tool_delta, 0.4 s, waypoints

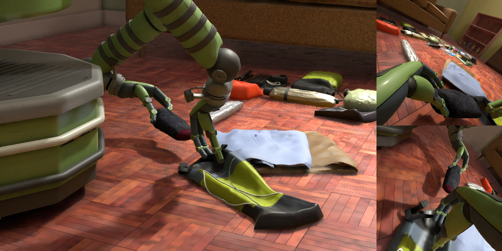R 64 504 1456, 17 98 -3, -43 11 90, 36, tips 6 -2 148, 23 50 144, 6 50 144. L -61 477 1679, 55 53 -65, -76 0 -65, 32, tips 12 -10 146, 24 -56 145, 6 -57 146. Camera 552, 1 29 96, 100 -3 0

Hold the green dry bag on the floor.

R517508499502500494518t497482495i500500500m500499500 L500500500500500500485t503481501i497514494m499511495
